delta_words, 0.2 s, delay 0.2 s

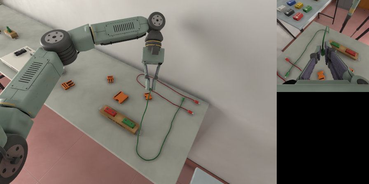R 81 455 430, -2 68 -73, -100 1 3, 11. Base. Camera 627, 5 75 66, 100 -7 0

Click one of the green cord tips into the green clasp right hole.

R left 49 down 26 near 56 tipnear 27 ccw 6 tipright 1 close 10 B500500500
